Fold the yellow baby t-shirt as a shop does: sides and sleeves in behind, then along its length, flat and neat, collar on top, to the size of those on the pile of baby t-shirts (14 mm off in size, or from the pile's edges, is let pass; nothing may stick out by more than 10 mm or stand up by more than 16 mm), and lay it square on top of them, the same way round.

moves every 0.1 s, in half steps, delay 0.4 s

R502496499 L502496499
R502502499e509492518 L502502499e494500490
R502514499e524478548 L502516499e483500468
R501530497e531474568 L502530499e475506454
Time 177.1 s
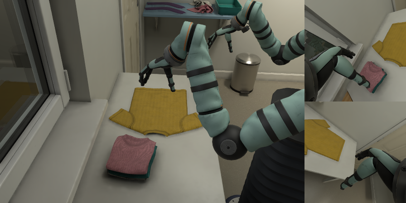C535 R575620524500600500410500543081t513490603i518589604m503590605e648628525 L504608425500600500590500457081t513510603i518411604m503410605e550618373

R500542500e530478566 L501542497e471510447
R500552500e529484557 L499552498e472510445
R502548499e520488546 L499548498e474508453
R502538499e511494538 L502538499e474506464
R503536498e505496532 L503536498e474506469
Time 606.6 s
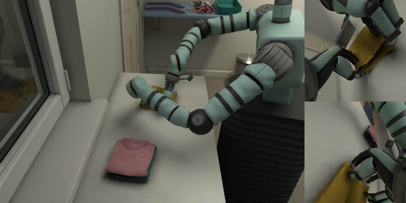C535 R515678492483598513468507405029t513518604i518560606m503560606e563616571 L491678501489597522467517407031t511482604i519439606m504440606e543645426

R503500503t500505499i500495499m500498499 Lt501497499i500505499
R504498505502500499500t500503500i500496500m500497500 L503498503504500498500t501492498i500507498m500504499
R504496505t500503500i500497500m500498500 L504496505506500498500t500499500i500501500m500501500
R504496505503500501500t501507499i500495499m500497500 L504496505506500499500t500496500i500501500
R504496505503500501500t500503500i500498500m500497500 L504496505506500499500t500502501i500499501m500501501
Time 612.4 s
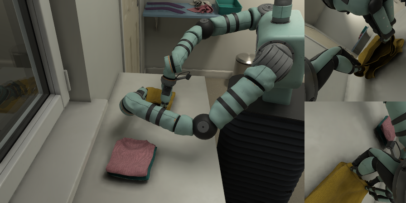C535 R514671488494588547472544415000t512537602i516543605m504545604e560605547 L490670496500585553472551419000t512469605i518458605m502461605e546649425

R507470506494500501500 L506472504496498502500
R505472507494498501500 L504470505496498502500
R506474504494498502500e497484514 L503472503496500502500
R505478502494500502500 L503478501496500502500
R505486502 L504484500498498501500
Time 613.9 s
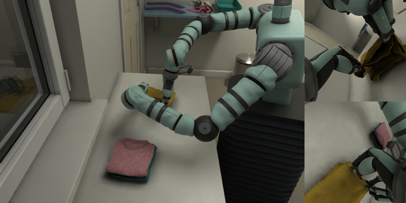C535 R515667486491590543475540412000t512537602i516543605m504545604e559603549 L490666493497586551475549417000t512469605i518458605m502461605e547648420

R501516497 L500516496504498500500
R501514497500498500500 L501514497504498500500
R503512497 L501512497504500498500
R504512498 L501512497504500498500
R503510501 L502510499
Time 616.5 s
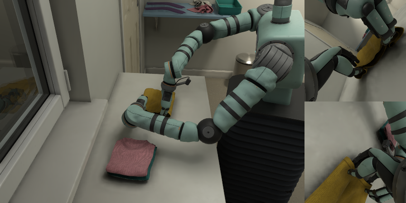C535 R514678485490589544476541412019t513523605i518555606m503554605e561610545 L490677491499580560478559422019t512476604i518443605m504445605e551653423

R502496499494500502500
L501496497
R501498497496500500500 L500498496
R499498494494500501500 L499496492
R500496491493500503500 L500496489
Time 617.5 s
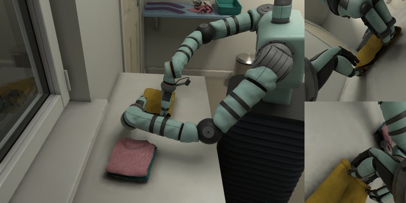C535 R513678482488592537476533409017t513524605i518554605m503554605e561611546 L489677488499580560478559422017t513475604i518446605m504445606e550652422

R501494493494500501500e499498498 L499492494
R502496499e501502497
L503496501
hold
hold
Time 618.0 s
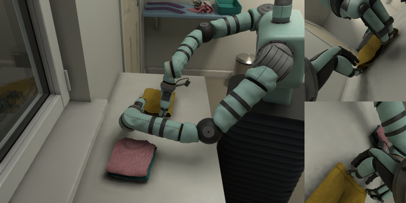C535 R512677479486594530476526407017t513524605i518554605m503554605e561609546 L487676484499580560478559422017t513475604i518446605m504445606e550651421

hold
R503482501498500501500 L502482499496500502500
R504470498496500502500t500499500i500501500 L502468499493500503500t500501500i500499500
R504466498496500502500 L503466501489500505500
R504468500494500502500m500501500 L503468501485498506500m500499500
R502472506493500503500 L502470506483498507500t500501500
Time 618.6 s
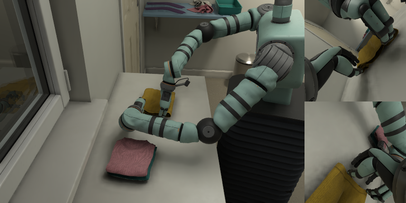C535 R512677479487595530476526406017t513524605i518554605m503554605e561609547 L487676484499580560478558422017t513475604i518446605m504445606e549650420

R505476511490500502500t500499500i500501500m500502500 L505472511482500508500t500502500i500499500m500498500
R509478520488500503500 L507474521480500509500
R513480529485500505500t500498500i500502500m500502500 L509474531475498509500t500502500i500498500m500498500
R514480537483500505500 L512474543472498510500
R515482546483500505500t500498500i500502500m500502500 L514478548470500511500t500502500i500498500m500498500
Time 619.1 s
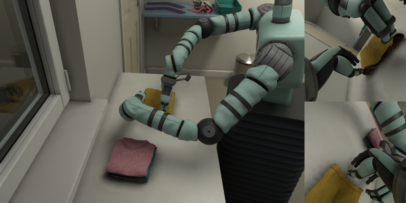C535 R512669478484596524475520405019t513523605i518555605m503555605e560605552 L487668484494587549476546415019t512476604i518445605m504445606e548646416

R517486549483500505500m500501500 L515482550470500511500i500498500
R519490548481500506500t500498500i500502500m500502500 L516484552470498511500t500502500i500498500m500498499
R518492547483500505500m500501500 L515488550472498510500i500498500
R517496545485500505500t500498500i500502500m500502500e521514563 L514492546474500509500t501503500i500498500m500498500
R518500547485500506500t500498500 L514496546476500510500i500498500
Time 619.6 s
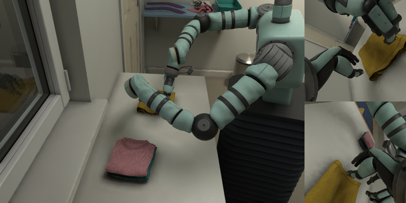C535 R514664487480597510475505403024t513521605i518558605m503558605e561606572 L489663494485596525474521406024t512479604i518442605m503442606e542640418

R517502549485500506500t500498500i500502500m500502500 L514500548476500510500t500503500i500498500m500497500
R517502549485500506500t500498500 L516500552475500509500t500502500i500498500m500498500
R518504551485500506500t500498500i500502500m500502500 L518502551475500509500t500502500i500498500m500497500
R517504549485500506500t500498500 L517502549478500510500t500502500
R517506545485500506500t500498500i500502500m500502500 L515504546480500509500t500502500i500498500m500498500
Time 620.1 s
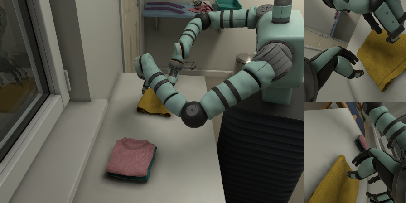C535 R518664500474596495475488404029t512519605i518560605m503560605e568611590 L492662506475597500474494404030t513482604i518439605m503440605e534635428

R516508541486500504500 L514504542483500505500
R512508538488500503500t500498500 L514506537485500505500t500502500i500498500m500499500
R513508534490500502500i500501500m500501500 L513508534486500504500
R511510530490500502500i500501500m500501500 L511508530486500504500m500499500
R510514528490500502500 L511512526489500505500e506502543
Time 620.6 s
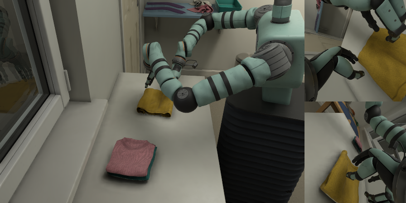C535 R522666513468593481476473407034t512516605i518563605m503563605e578616605 L496664519468592479476471407036t513485604i518437605m503436605e529630443

R510516524491500504500t501499500i500501500m500501500 L510514524491500504500t500501500i500499500m500499500
R511518521493500503500 L510516522492500501500
R508516518494500501500 L508516518493500503500
R506508508 L506508508
L503500501500500500500
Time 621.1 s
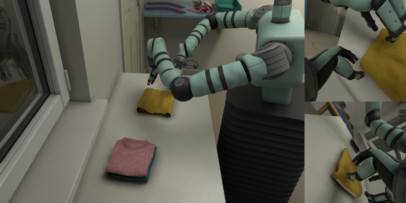C535 R524669521466590472477463410036t512515605i518564605m503564605e585617612 L498667527465588468477459412039t512486604i518435605m503435605e530629455

hold
hold
hold
hold
R503498497
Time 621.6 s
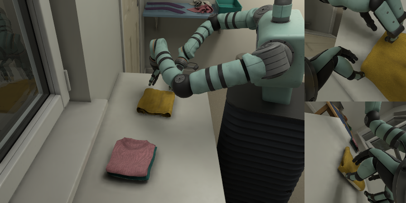C535 R526672525465588469477459412038t513514605i518564605m503565605e588620613 L499670530464586464478454414040t512487604i518434605m503434605e530629459

R502498495
hold
hold
R503496497
hold
L503502497498500501500t500501500i500499500m500499500
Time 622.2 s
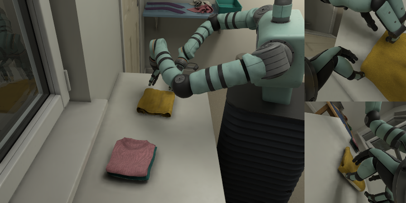C535 R525673524465588469477460412038t513514605i518564605m503565605e588620613 L499670530464586464478455414040t512487604i518434605m503434605e530629459

L504510498493500503500
L504516498488498503500t500502500i500499500m500498500
L503520497488498503500m500499500
L503522497492500501500
L502520495494500502500
L499516494496500502500t501500500
L500510496
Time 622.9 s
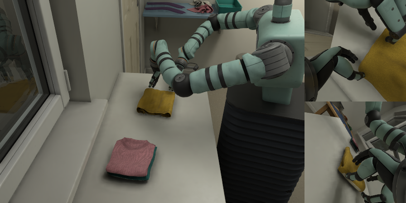C535 R525672524465588469477459412038t513514605i518564605m503565605e588620613 L499675530463582457479448417043t512488604i518434605m503433605e531629461

L502506495t500498500i500501500m500501500
L501502493t500492500i499505500m500503500
L499500494t500496500i500504500m500504500
L499500494t500495500i500503500m500502500
L500500491t500499500m500501500
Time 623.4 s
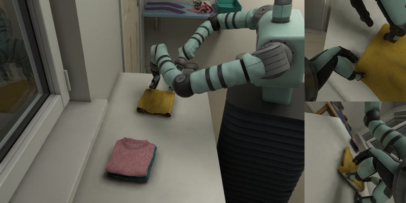C535 R525672524465588469477460412038t513514605i518564605m503565605e588620613 L499679529462581455479446419043t513488604i518434605m503433605e532631462

L500500491498500501500i500501500
Lt500494499i500505499m500503499
L502500495496500502500t501488498i500508499m500505499
L501500493494500502500t501487497i500508498m500505499
L499498494494500502500t501490498i500507499m500505500
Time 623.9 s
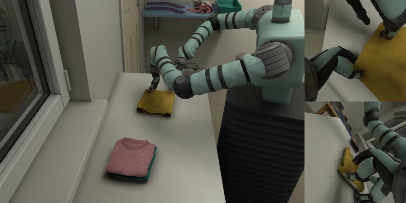C535 R525672524465588469477460412038t513514605i518564605m503565605e588620613 L499680527462581455479445419033t513483604i518438605m503436605e532631460

L500498496494500501500t500492498i499506499m500505499
L502500495492500501500
L501500493491500504500t500494498i500505499m500504499
L500498496491500504500t501494498i500505499m500504500
L500498496492500501500t501493498i500506499
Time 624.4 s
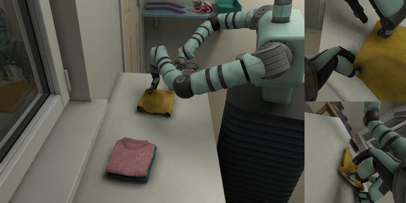C535 R525672524465588469477460412038t513514605i518564605m503565605e588620613 L498680526461578451480441422012t514470602i518447604m503443604e532631461

L501500497494500501500t501493498m500503500
L503500497t501492498i500507498m500503499
L503498497496500502500t501491497m500504499
L500498496496500502500t501490497i500508498
hold
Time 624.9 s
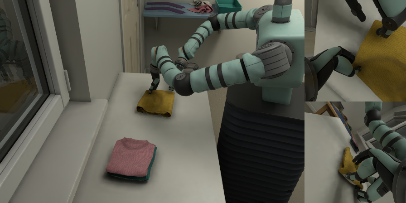C535 R525672524465588469477459412038t513514605i518564605m503565605e588620613 L498681525459573445481435427007t513468602i517450604m503448604e532630464

Lt501489496i499509497m500503499
Lt501488496i499509497m500504499
Lt501487495i499510496
Lm501504499
Lt501486495m501504499
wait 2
